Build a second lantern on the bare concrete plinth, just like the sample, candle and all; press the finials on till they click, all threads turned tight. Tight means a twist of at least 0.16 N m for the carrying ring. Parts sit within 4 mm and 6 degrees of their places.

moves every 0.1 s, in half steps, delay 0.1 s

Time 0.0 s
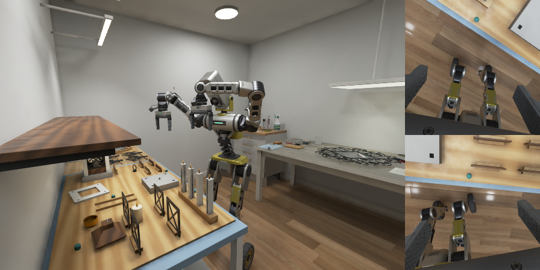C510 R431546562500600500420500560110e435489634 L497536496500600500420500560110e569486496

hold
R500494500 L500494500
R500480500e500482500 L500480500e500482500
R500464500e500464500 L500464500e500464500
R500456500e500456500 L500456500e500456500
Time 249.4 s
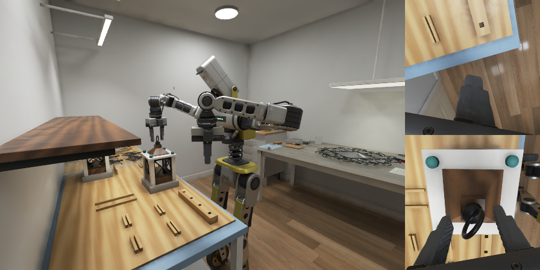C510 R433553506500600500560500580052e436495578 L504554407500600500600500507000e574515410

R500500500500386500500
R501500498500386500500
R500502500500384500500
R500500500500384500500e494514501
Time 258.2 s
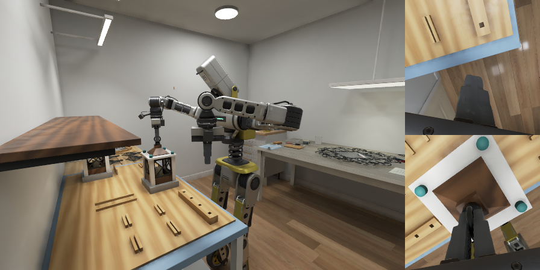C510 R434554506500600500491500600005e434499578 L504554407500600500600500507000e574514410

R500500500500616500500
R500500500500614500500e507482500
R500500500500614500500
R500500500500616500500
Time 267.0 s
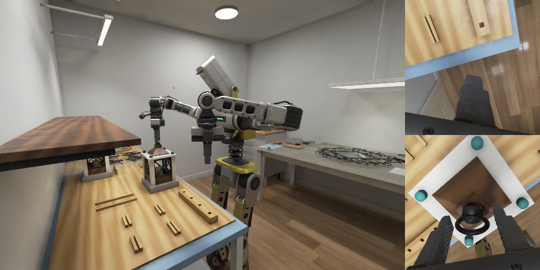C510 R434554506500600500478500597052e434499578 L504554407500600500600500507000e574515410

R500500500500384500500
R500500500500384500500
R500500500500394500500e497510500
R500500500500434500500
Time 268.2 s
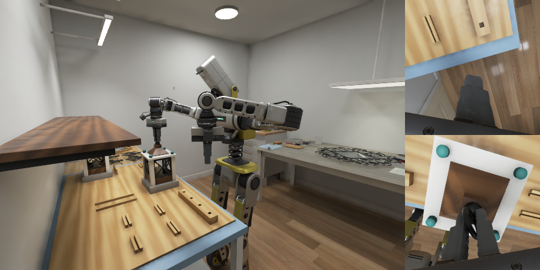C510 R433554506500600500417500555006e433503578 L504554407500600500600500507000e574514410

R500500500500604500500
R500500500500606500500
R500500500500606500500e504486498
R500500500500604500500
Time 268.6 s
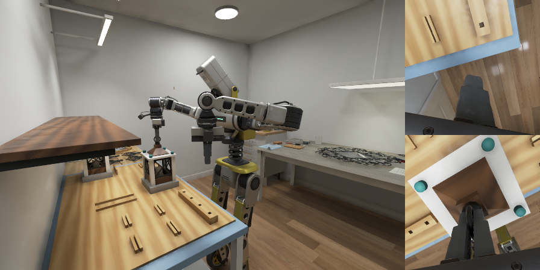C510 R433554506500600500481500598005e434500578 L504554407500600500600500507000e574515410

R500500500500604500500
R500500500500606500500e507482498
R500500500500602500500
R500500500500582500500
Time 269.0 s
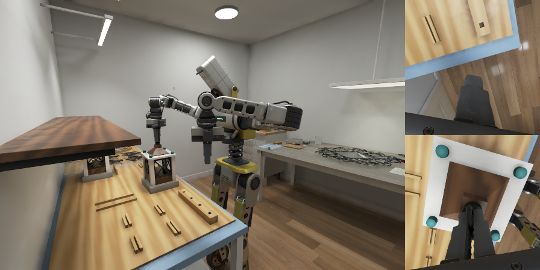C510 R434554506500600500556500583005e435497578 L504554407500600500600500507000e574514410

R499500502500564500500
R499500502500556500500
R500500500500552500500
R500500500500534500500e504490498
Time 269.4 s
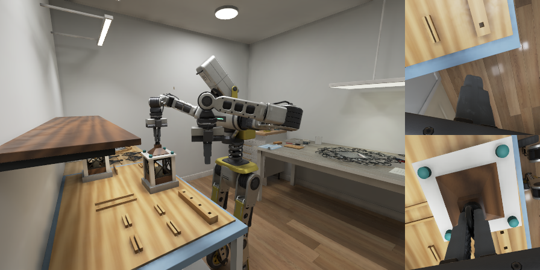C510 R434554506500600500588500548007e436495578 L504554407500600500600500507000e574514410

R500500500500488500500
hold
hold
hold
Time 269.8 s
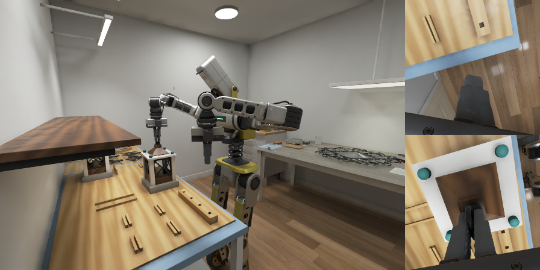C510 R434554506500600500586500551006e436494578 L504554407500600500600500507000e574514410

hold
R500500500500504500534
hold
hold
hold
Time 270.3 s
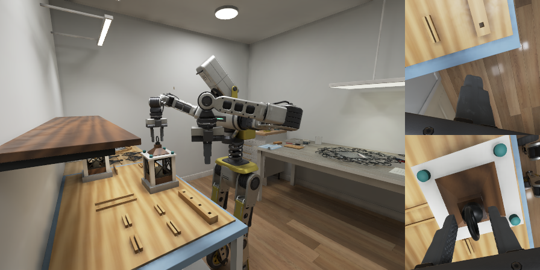C510 R434554506500600500587500549040e436494578 L504554407500600500600500507000e574514410

hold
hold
R500484500
R500464503
R504446511
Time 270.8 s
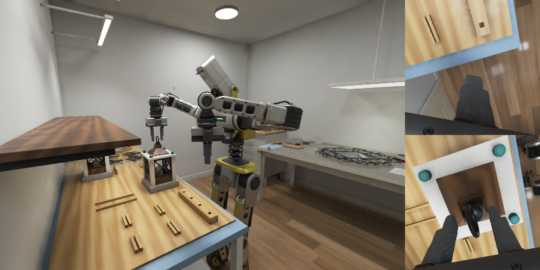C510 R434552506500600500587500549040e436494578 L504554407500600500600500507000e574514410

R509436527
R522446567
R535462602500500500504
R539478607
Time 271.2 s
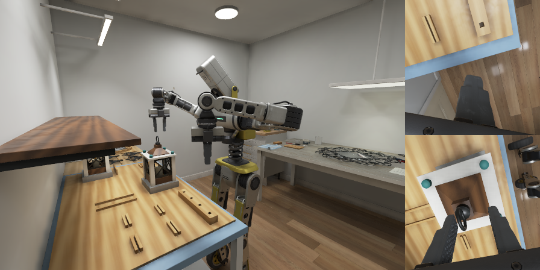C510 R437540516500600500587500549040e439490586 L504554407500600500600500507000e574514410

R534492594
R528498576
R523500565
R518500549e517512541
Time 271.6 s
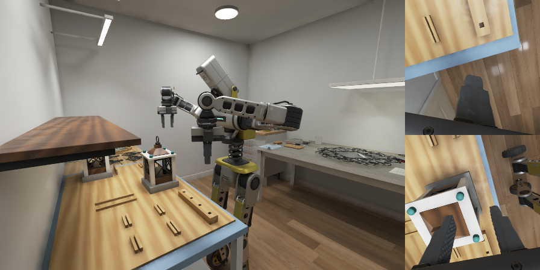C510 R444538536499600499587501549044e443495606 L504554407500600500600500507000e574514410

R511502528
R503502512
R500500503
hold
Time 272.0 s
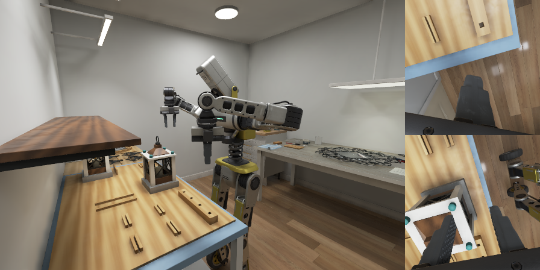C510 R446538541500600500587500549044e445497612 L504554407500600500600500507000e574514410

hold
R500500500
hold
hold
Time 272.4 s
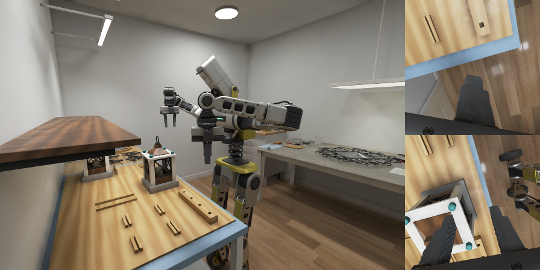C510 R446538541500600500587500549044e445497612 L504554407500600500600500507000e574514410

hold
hold
hold
hold
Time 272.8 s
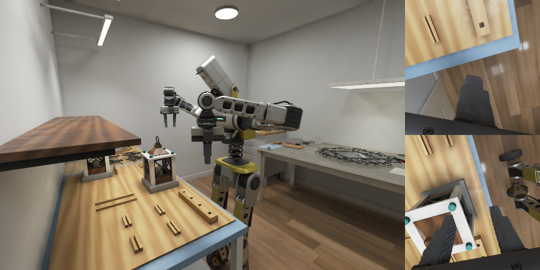C510 R446538541500600500587500549044e445497612 L504554407500600500600500507000e574514410

done
